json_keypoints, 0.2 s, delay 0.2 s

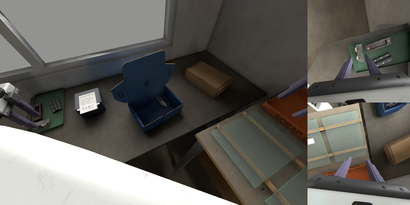R 475 -331 975, 4 9 -99, 93 35 7, 59. L 221 606 809, 0 0 -100, 80 60 0, 50. Base. Head 17 53. Camera 141 22 1267, 58 18 -80, 30 -96 0
{"right": {"points": [470.3, -341.8, 1094.2, 438.0, -344.4, 972.0, 512.0, -316.7, 977.6]}, "left": {"points": [221.1, 606.1, 929.4, 248.9, 627.5, 809.4, 193.0, 585.1, 809.4]}, "base": [0.0, 0.0, 0.000], "head": [0.300, 0.921]}

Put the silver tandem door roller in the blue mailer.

{"right": {"points": [470.3, -341.8, 1094.3, 438.1, -344.4, 972.2, 512.1, -316.7, 977.7]}, "left": {"points": [225.7, 606.9, 896.5, 252.1, 627.6, 776.5, 199.0, 586.6, 776.5]}}
